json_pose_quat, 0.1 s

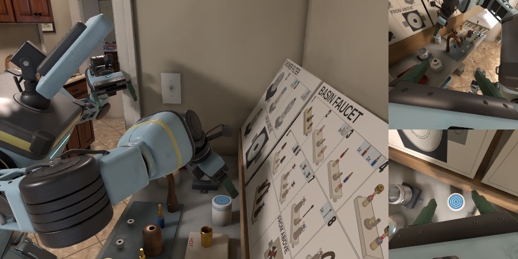R 607 -141 110, 49 20 -85, 38 -93 1, 84. L 310 201 260, 34 -80 -50, -94 -31 -14, 110. Camera 469 -789 503, 10 94 -34, 99 -11 -2
{"right": {"position": [0.607, -0.141, 0.110], "rotation": [0.051, -0.943, -0.186, -0.273], "gripper": 0.084}, "left": {"position": [0.310, 0.201, 0.260], "rotation": [0.240, 0.681, -0.534, 0.440], "gripper": 0.110}}

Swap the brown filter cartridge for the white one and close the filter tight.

{"right": {"position": [0.608, -0.141, 0.106], "rotation": [0.050, -0.943, -0.186, -0.273]}}
